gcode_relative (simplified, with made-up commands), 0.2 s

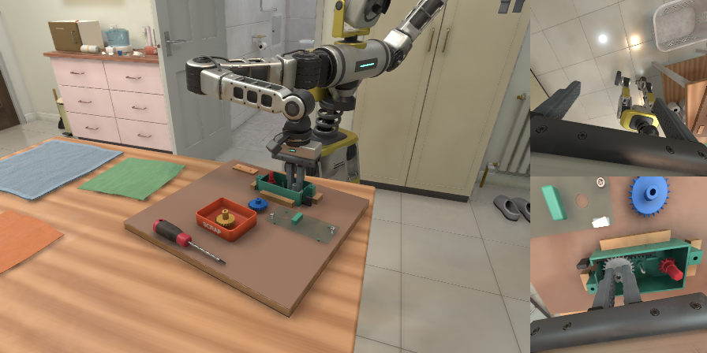R 228 -427 983, 0 0 -100, -94 -35 0, 12. L 386 265 1375, 0 0 -100, 0 -100 0, 110. Base. Camera 733 -957 1400, -67 57 -47, 65 76 0

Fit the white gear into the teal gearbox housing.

T1 G91 G1 X0.0 Y0.0 Z0.0 A0.0 B0.0 C0.0 S23.5
